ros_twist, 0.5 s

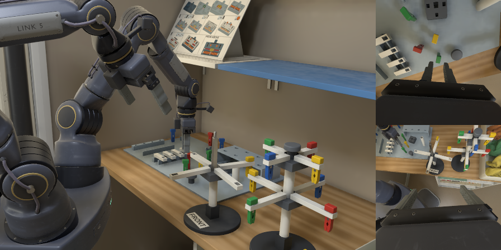R 308 -134 405, 38 41 -83, 73 -68 0, 110. L 387 398 117, -1 0 -100, 19 -98 0, 26. Base. Camera 405 -973 597, -1 96 -28, 100 1 2

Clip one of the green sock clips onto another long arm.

right_twist: {linear: {x: 0.000, y: 0.000, z: 0.000}, angular: {x: 0.00, y: 0.00, z: 0.00}}
right_gripper: {position: 0.110}
left_twist: {linear: {x: 0.002, y: -0.001, z: -0.061}, angular: {x: 0.00, y: -0.01, z: -0.19}}
left_gripper: {position: 0.026}
cmd_vel: {linear: {x: 0.000, y: 0.000}, angular: {z: 0.000}}
